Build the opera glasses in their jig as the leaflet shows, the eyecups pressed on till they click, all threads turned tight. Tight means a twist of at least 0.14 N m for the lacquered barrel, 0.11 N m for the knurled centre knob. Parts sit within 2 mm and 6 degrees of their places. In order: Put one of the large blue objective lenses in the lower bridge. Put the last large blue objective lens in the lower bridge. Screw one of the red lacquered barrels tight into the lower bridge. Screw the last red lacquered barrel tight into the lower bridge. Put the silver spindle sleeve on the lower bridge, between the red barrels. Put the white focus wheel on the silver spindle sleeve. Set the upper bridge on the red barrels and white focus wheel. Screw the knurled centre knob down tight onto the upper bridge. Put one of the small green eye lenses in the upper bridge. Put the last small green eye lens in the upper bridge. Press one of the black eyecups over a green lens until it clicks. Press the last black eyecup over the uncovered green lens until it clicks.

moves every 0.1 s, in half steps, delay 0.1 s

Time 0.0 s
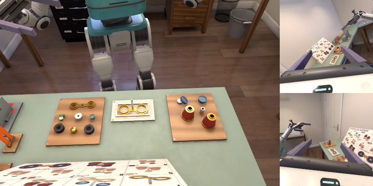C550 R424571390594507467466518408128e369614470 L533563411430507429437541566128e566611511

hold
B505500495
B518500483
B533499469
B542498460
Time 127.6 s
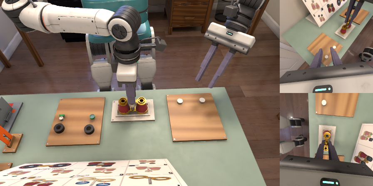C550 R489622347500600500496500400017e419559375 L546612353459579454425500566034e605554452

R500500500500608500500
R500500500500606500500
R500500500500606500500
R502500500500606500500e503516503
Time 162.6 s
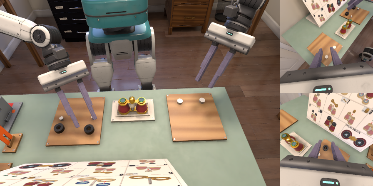C550 R455622325534574442414500449043e363555389 L546612353459579454425500566034e605553452

R500512502
R502504500
hold
hold
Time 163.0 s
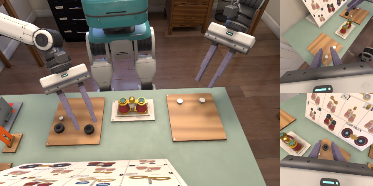C550 R454625324533574441413500451043e363557389 L546612353459579454425500566034e605553452

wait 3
R500512500
R500524500
R500530500
R498530500
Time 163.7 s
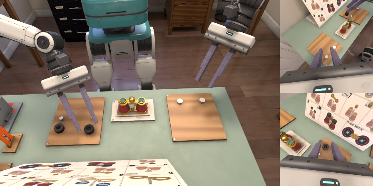C550 R454628325533574442413500451043e364559389 L546612353459579454425500566034e605553452

R499526502e504508499
R500520502
hold
R500504500
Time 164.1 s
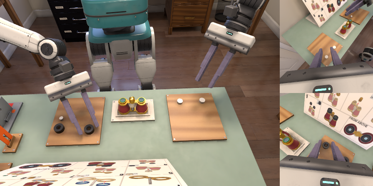C550 R454633325533574442413500451043e364561389 L546612353459579454425500566034e605553452

hold
R500500500500500500460
R500500500500500500460
R500500500500500500460
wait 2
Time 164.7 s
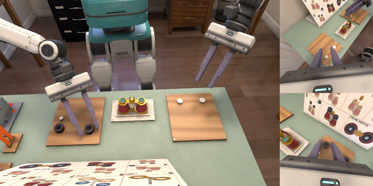C550 R454634325533574442413500451033e365561389 L546612353459579454425500566034e605553452

R500500500500500500490
R500500500500500500490
R500500500500500500490
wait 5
R500486500
R502468500
R507446503500498500500
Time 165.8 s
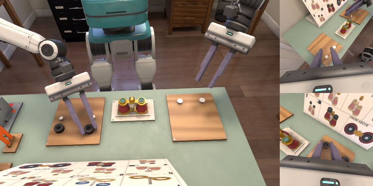C550 R454633325533574441413500451030e364561389 L546612353459579454425500566034e605553452

R516430507500494500500
R533430517500486502500e504454491
R553440527500478500500
R571460533500472500500
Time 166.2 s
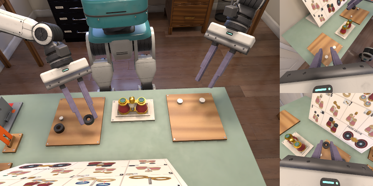C550 R458619327536574443416500446030e364554388 L546612353459579454425500566034e605553452

R581480539500466500500
R585492540500464500500
R585498540500466500500e540494476
R585500540500466500500e548488475
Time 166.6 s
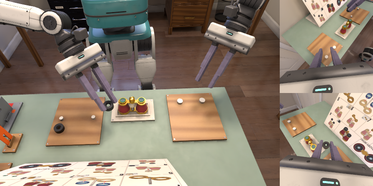C550 R473613334547574452429499430030e371551383 L546612353459579454425500566034e605553452

R583502540502466500500
R572502535501470498500
R556502528500476498500
R535508519500486500500
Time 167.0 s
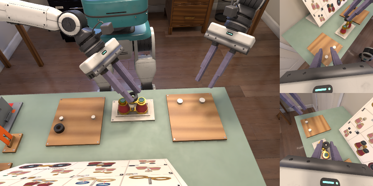C550 R493614343558574467451500413030e381549378 L546612353459579454425500566034e605553452

R516514509500494500500
R505512503
hold
hold
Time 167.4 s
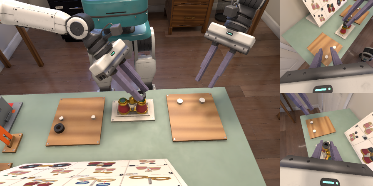C550 R498616346561574471457500410030e384551377 L546612353459579454425500566034e605553452

hold
R500502500
hold
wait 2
R500510500
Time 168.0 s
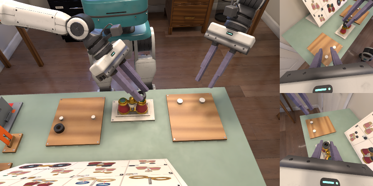C550 R498616346561574471457500410030e385551377 L546612353459579454425500566034e605553452

R500520500
R500522500
R500516500
R500516500e502502500
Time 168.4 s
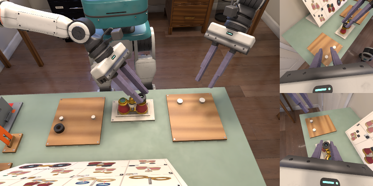C550 R498619346561574471457500410030e385553377 L546612353459579454425500566034e605553452

R500518500
R500518500
R498526500
R498534500
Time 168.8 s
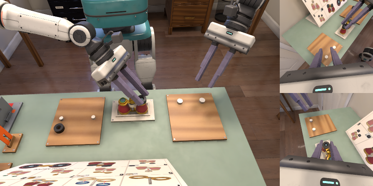C550 R498621346561573471457500410030e385554377 L546612353459579454425500566034e605553452

R498540500
hold
R498540500
hold
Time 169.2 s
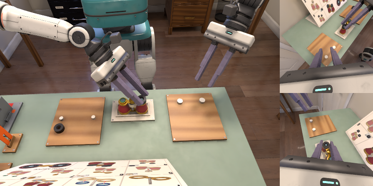C550 R498622346563572470458499409030e384555378 L546612354459579454425500566034e605553452

hold
R498528500
R498518500
R498510500
R498502500503500503510
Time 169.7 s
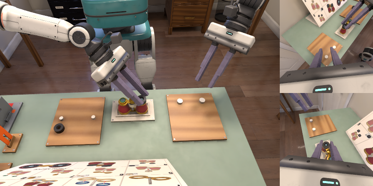C550 R498622346562573471458500409030e384555378 L546612353459579454425500566034e605553452

R500500500503500503509
hold
hold
hold
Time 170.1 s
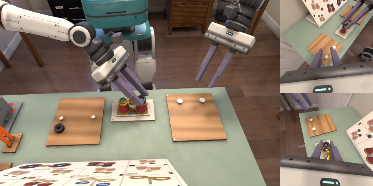C550 R498622346561574472458500409040e385554377 L546612353459579454425500566034e605553452

hold
R498496500
R496484499
R491474498500504500503
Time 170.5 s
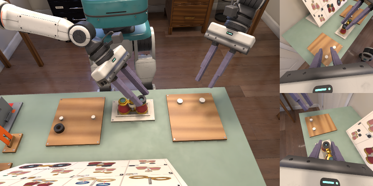C550 R498621346561574472458500409039e385554377 L546612353459579454425500566034e605553452

R474474494500510500500
R454480486500516500500e464484512
R431490479500522500500e453488519
R416498474500528500500
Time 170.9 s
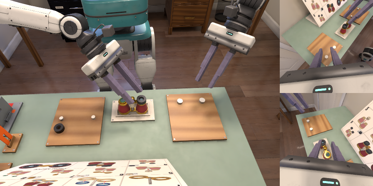C550 R490616344558574466449500414042e380551379 L546612353459579454425500566034e605553452

R407500472500530500500
R405502473500530502500
R408502474500532502500e452498532
R408502474502532501500
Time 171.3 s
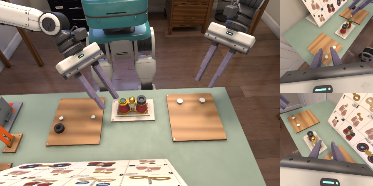C550 R470616338548574454431500428042e367552386 L546612353459579454425500566034e605553452

R407500472502530501500
R407502472500530502500
R407500472500532500500e461500536
R409500472500532500500e466494532
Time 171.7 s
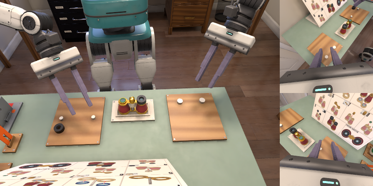C550 R449616332536575444416500446042e357552394 L546612353459579454425500566034e605553452

R414502475500528502500
R425508478500524502500
R447524484500518502500
R469540491500512500500
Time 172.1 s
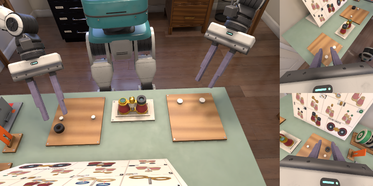C550 R431617326523575439407500464042e350551400 L546612353459579454425500566034e605553452

R487540497
R496530499
R500518500
hold
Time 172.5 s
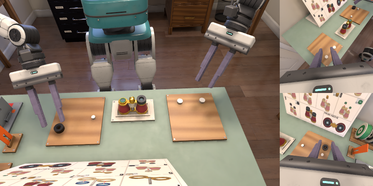C550 R429625326521575438405500468042e350555401 L546612353459579454425500566034e605553452

R500502500
hold
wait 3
R502512500
R502524500
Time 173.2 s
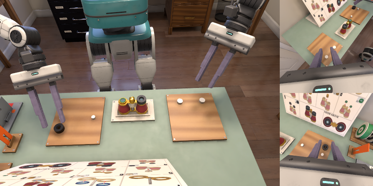C550 R429625326521575438405500467042e350555401 L546612353459579454425500566034e605553452

R500530502e507506494
R500530500
R500524500500500500500
R499522502
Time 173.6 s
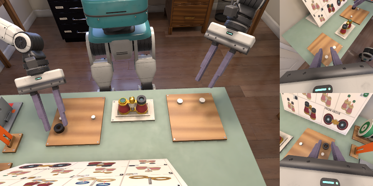C550 R429631325521575438405500467042e351557400 L546612353459579454425500566034e605553452

R500510500
R500504500
hold
R500500500500500500460
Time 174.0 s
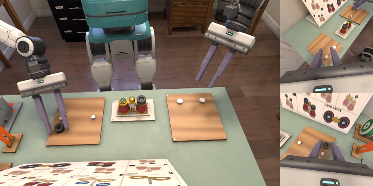C550 R429634326521576438405500467042e351558400 L546612353459579454425500566034e605553452

R500500500500500500460
R500500500500500500460
R500500500500500500463
hold
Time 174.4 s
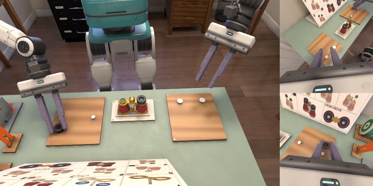C550 R429634326521576438405500467030e351558400 L546612353459579454425500566034e605553452

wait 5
R500482500
R502460500
R511436504500494500500
R525422509500488500500
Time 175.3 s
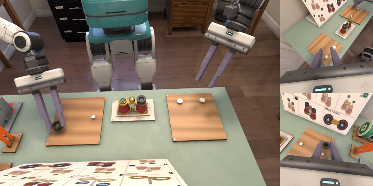C550 R429630326521575438405500467030e351557400 L546612353459579454425500566034e605553452

R549428517500476500500e499466496
R572446527500464500500e507470488
R588470533500454500500e518480479
R596488535502450500500e526488471
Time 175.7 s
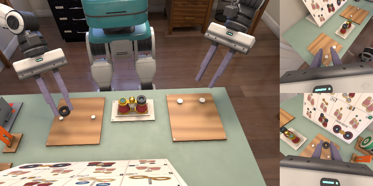C550 R442614330535575444415500447030e351550400 L546612353459579454425500566034e605553452

R598498535502450500500e533494466
R599500537500448500500e537494463
R599500537500448498500e542494461
R596500535500450498500e550494460
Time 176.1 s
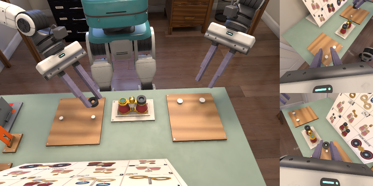C550 R461614338551576460438500422030e358548392 L546612353459579454425500566034e605553452

R585500532500454500500
R572502528500462500500
R547508518500476500500
R523514509498488500500
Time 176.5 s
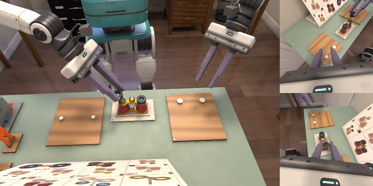C550 R480614345562576479468501405030e369547384 L546612353459579454425500566034e605552452

R507512504
hold
R500502500
hold
hold
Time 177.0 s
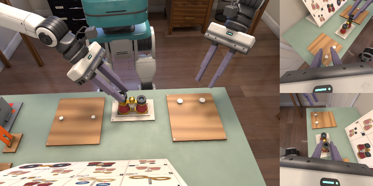C550 R483616346563576482473500404030e372549383 L546612353459579454425500566034e605552452

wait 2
R500510500
R500520500
R500522500
R500518500
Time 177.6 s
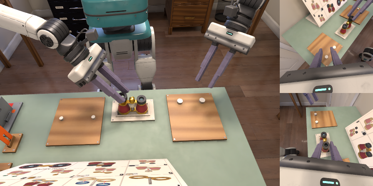C550 R483618346563576482473500404030e372550383 L546612353459579454425500566034e605552452

R500516500
R500518500
R500520500
R498526500
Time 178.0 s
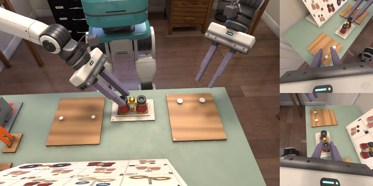C550 R483621346563576482473499404030e372552383 L546612353459579454425500566034e605552452

R498534500
R498540500
hold
hold
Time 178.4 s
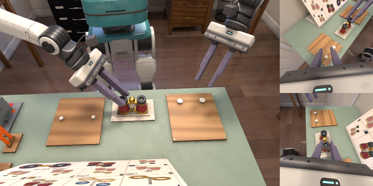C550 R483622346564574481473499404030e372553383 L546611354459579454425500566034e605552452

R498528500
R498518500
R500510500e509492494
R500502500503500503510e509486494
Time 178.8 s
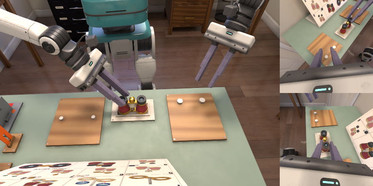C550 R483622346564575481473499404030e372553383 L546612354459579454425500566034e605552452

R500500500503500503509e505494497
Re502500500
Le500498500
R500496500e498498500
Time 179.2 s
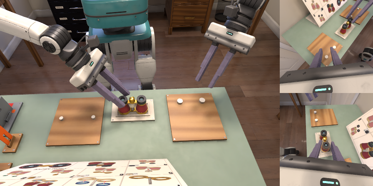C550 R483622346563576482473500404040e372552383 L546612353459579454425500566034e605552452

R500482502500500500500e496488501
R497462503500500500521e492474502
R479452509500506500500
R461446517500512500500
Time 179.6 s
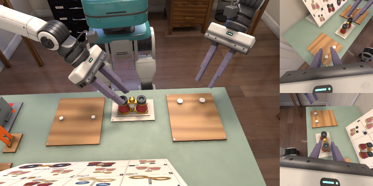C550 R483618346562576482473500404039e372549383 L546612353459579454425500566034e605553452

R437454531500518502500
R419466539502524501500
R415472542502526501500
R421476539503524503500
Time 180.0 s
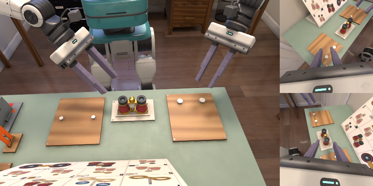C550 R470608352559576474460500408060e359544392 L546612353459579454425500566034e605554452

R439482530503518503500
R461488519500512502500
R481496508
hold
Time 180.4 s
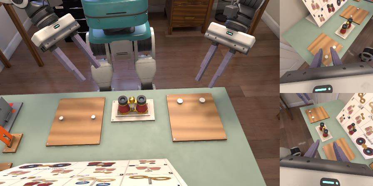C550 R456603359554577466447500415060e348543403 L546612353459579454425500566034e605554452

hold
hold
hold
hold
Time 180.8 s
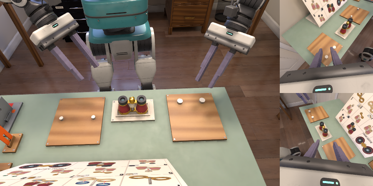C550 R455603359553578466447500415060e348543404 L546612353459579454425500566034e605554452

hold
hold
hold
hold
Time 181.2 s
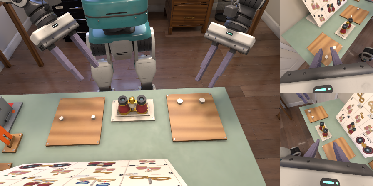C550 R455603359553578466447500415060e348543403 L546612353459579454425500566034e605554452

hold
hold
hold
hold
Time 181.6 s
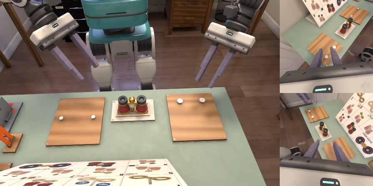C550 R455603359553578466447500415060e348543403 L546612353459579454425500566034e605554452

done
